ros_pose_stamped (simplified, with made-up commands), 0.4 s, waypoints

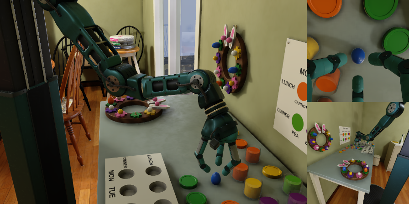R 626 -95 59, 0 0 -100, -87 49 0, 38, tips 0 -27 152, 24 14 152, -23 13 152. Base. Camera 713 -779 521, -35 86 -37, 93 36 -2
pose: {position: {x: 0.6262, y: -0.0950, z: 0.0593}, orientation: {x: 0.506, y: -0.863, z: 0.000, w: 0.001}}
gripper: {position: 0.0376}
thumb: {thumb_x: 0.0000, thumb_y: -0.0273, thumb_z: 0.1522}
index: {index_x: 0.0235, index_y: 0.0136, index_z: 0.1523}
middle: {middle_x: -0.0233, middle_y: 0.0135, middle_z: 0.1524}
base: {forward: 0.0000, left: 0.0000, turn_left: 0.000}

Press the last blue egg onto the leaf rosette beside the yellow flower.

pose: {position: {x: 0.6254, y: -0.0939, z: 0.0223}, orientation: {x: 0.506, y: -0.862, z: 0.001, w: 0.001}}
gripper: {position: 0.0380}
index: {index_x: 0.0235, index_y: 0.0131, index_z: 0.1528}
middle: {middle_x: -0.0236, middle_y: 0.0137, middle_z: 0.1525}
